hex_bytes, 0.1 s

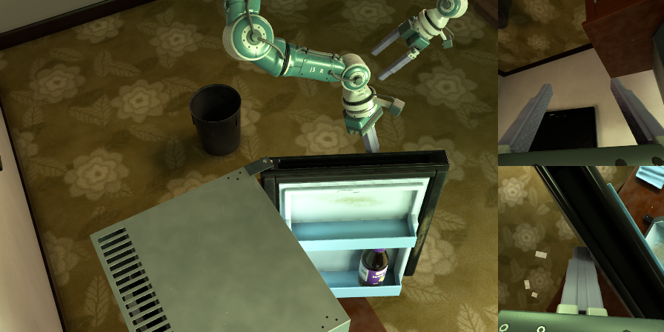R 216 1045 824, 27 94 -21, -62 0 -79, 0. L 276 1087 1170, -66 75 -1, 6 4 -100, 80. Camera 1507, -5 79 61, 100 6 0

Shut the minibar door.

8988C783E7D6817892FE680080080080080080000B
